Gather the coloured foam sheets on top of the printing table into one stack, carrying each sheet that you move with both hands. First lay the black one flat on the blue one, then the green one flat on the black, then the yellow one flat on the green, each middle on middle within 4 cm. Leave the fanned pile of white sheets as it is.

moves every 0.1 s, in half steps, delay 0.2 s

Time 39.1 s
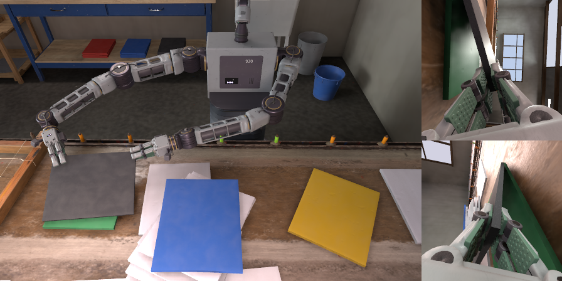C544 R341726456546526415499596529010e388694573 L418724465405508470501404471010e567707516

R508464503468500498500 L509470509466498501500
R518458497470500498500 L516464505468496500500
R531448486474500498500 L530452498472492500500
R546442472480500498500 L543446491480488499500e530434476
R557444462488502499500 L555446486486482499500e532414474
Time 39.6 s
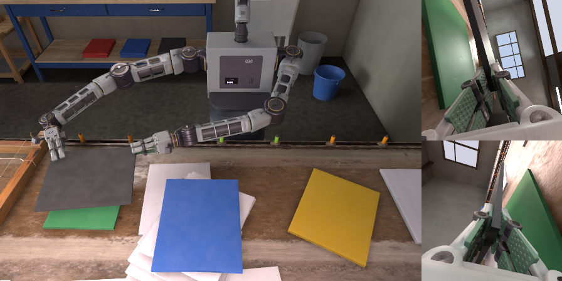C544 R343718456547504412500600504010e388696576 L420718466406501467501400496010e570709515

R567448455492504499500 L563450479492478499500
R573460450496504500500 L568464477496476498500
R576472446498502500500e503490490 L572476473498474498500
R582486442 L576488472500472500500
R584492440500502498500 L578494472500472500500e538470495
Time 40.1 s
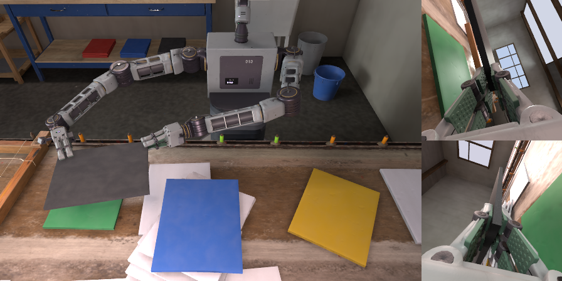C544 R360706444550496413501600495010e387695578 L435706461412498453500400505010e582690509

R584496442500502498500 L578498472498472500500e536478497
R584494442500502500500 L578498472498472500500e532482498
R584496442500502500500 L578500472500472500500
R582490440500502498500 L576492472498472500500
R582498440 L576500474498472500500
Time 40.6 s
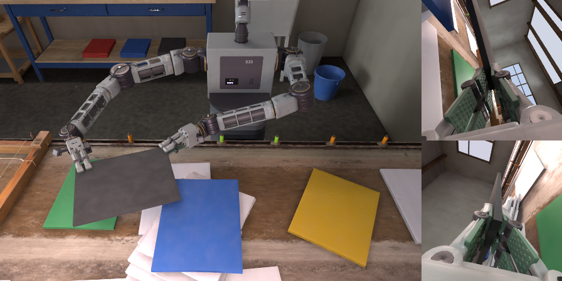C544 R383706427552495415501600495010e389695571 L455706454425497434499400505010e594683508

R582496440500504498500 L574498472500472500500e522494500
R580494442500504498500 L574496472500472500500e518490501
R582494440502504498500 L574496472498472500500e518494501
R582494440502504498500 L574496472498472500500e516500501
R582496440500504498500 L574498472500472498500e516502501
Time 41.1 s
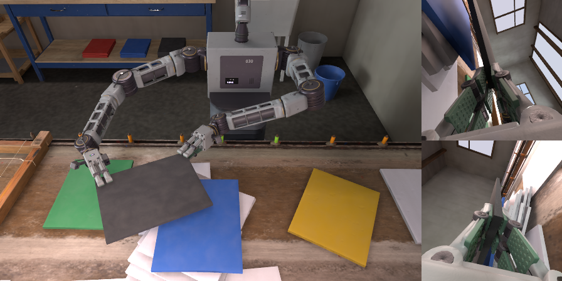C544 R406705411555495416502600495010e394697560 L474705445441497420499400505010e604681507

R580496442500504498500 L572500473500472498500e514504501
R576494442 L570498473500472500500e512502501
R572500446502504498500 L566502477500474500500e510504501
R564500449 L562500477498476500500e510502501
R555502456502506498500 L555504480498478500500
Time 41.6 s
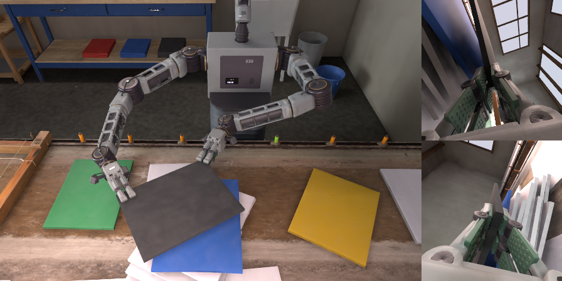C544 R427706397557495418502600495010e404698545 L491706438457497410498400504010e611680508

R545502463 L547504482500480500500
R532502470502506498500 L537504489500484500500
R520500478 L528502494500486500500
R507498487 L518500499
hold
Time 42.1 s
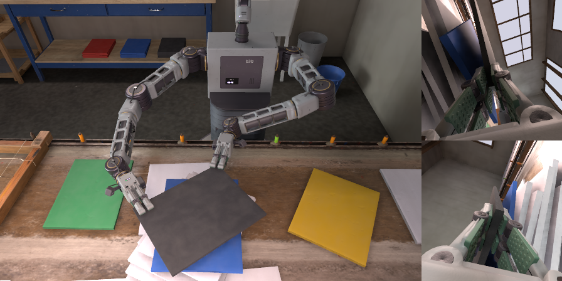C544 R443707386558496419502600496010e414699533 L503707432471497404498400504010e615681509

hold
R490496499 L504498506
hold
R490500499 L504502506
R488506501502508500500 L503508508500496500500
R488512501 L503514510502496502500
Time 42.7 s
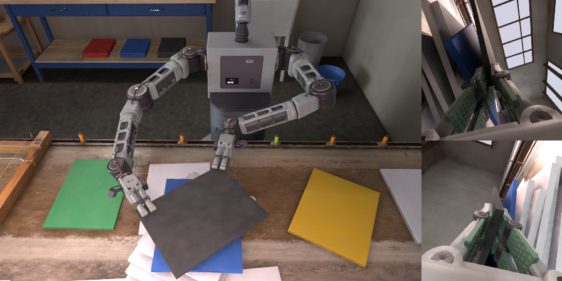C544 R445708384558496419502600496010e416699532 L505708431473497404498400504010e615682509

R488518501504506500500 L503518510
R488516501 L503518508502496500500
R490514501502506500500 L505516508
R490508499502506500504 L504510506502496500504
R490502499 L504504506
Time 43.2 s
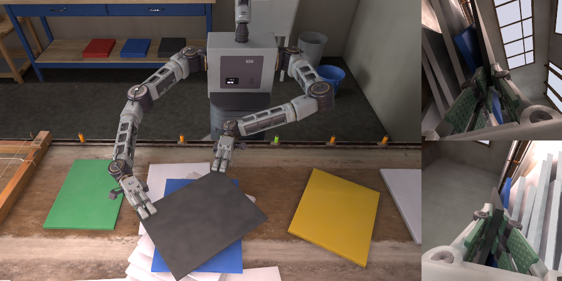C544 R445712385558498419501600498010e416701532 L504712431474498403499400503010e614684508

R490498499502506500510 L504500506500498500510
R490496501500506498504 L505500508500498500504e492500499
Le490494499
R502498504
hold
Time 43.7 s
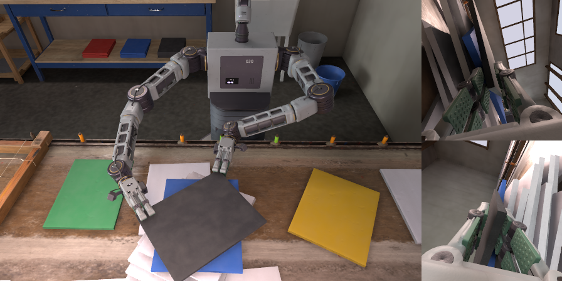C544 R443714384557499418501600499020e416701532 L505714432475499403499400502019e614685508

hold
R502496504500500500511 L502496502500500500511
hold
hold
hold
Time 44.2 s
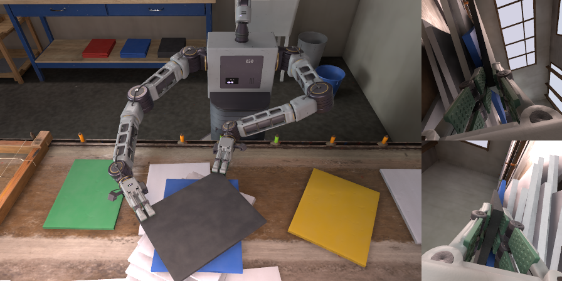C544 R443714384556498417501600499014e416702533 L505714432475499403499400501015e613684508

R499496508500500502504 L503498508498500500505
R493496517 L505498520
R482496531 L511498535500500500500
R473496546 L514496551
R470494550 L516494557
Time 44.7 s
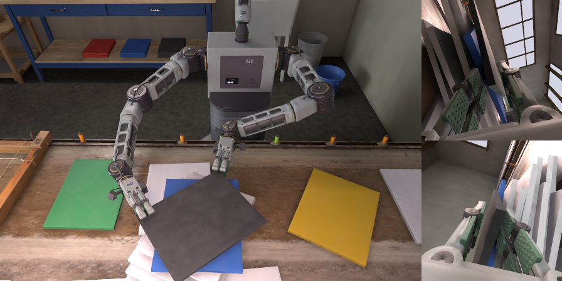C544 R443714385556499417501600499030e414701534 L505714433475498403499400502030e614684508

R471494546 L514496553e514496503
R482496533 L513496535
R493496517 L505498518
R500494504
hold
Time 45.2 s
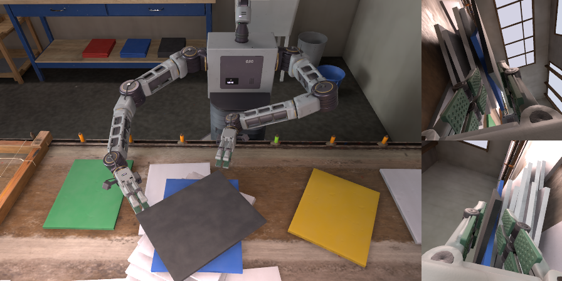C544 R435714397556499417501600499030e404702545 L509714446475499403499400502030e619684509

L502496502
hold
hold
R500496504
hold
R500496502
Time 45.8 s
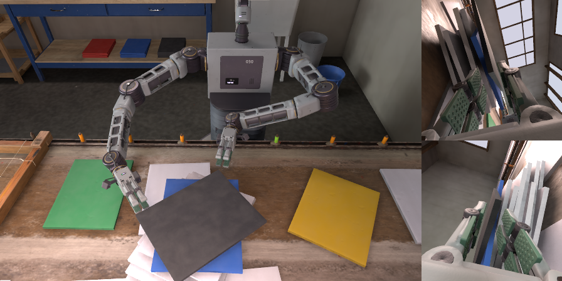C544 R435714397556499417501600499030e404702545 L509714446475498403499400502030e619684509

hold
R502496502
R500496504 L500498502
R493498511500500502500 L492496507500500494500
R479500520502498506505 L481496511501502488503
R458504533503496514500 L463494519502502478500
